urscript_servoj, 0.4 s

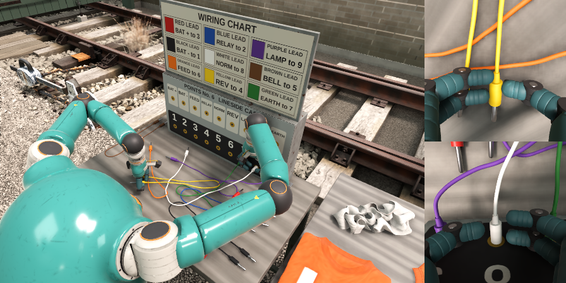R joints 101 49 -63 75 83 -93 -43, 619 -160 911, 9 0 -100, 0 100 0, 21, tips 0 -20 129, 12 19 131, -12 19 131. L joints 94 65 -73 142 -102 93 -42, 339 167 852, 12 11 -99, -76 -63 -16, 9, tips 0 15 129, 12 -9 131, -12 -13 130. Torso joints 415. Base. Camera -142 -547 1705, 62 48 -62, 62 -79 1
servoj([1.7645, 0.8593, -1.0988, 1.3074, 1.4437, -1.6189, -0.7526]) # right
rq_move(212) # right
set_thumb([0.000, -0.020, 0.129]) # right
set_index([0.012, 0.019, 0.131]) # right
set_middle([-0.012, 0.019, 0.131]) # right
servoj([1.6485, 1.1414, -1.2794, 2.4861, -1.7837, 1.6148, -0.7299]) # left
rq_move(236) # left
set_thumb([0.000, 0.015, 0.129]) # left
set_index([0.012, -0.009, 0.131]) # left
set_middle([-0.012, -0.013, 0.130]) # left
set_torso([0.415])
set_base([0.000, 0.000, 0.0000])

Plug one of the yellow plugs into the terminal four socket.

servoj([1.7656, 0.8694, -1.0951, 1.3338, 1.4491, -1.6305, -0.7358]) # right
set_middle([-0.012, 0.019, 0.130]) # right
servoj([1.6446, 1.1464, -1.2773, 2.4832, -1.7800, 1.6055, -0.7397]) # left
rq_move(255) # left
set_thumb([0.000, -0.010, 0.111]) # left
set_index([0.012, 0.010, 0.117]) # left
set_middle([-0.012, 0.007, 0.117]) # left
set_base([0.000, 0.000, 0.0002])
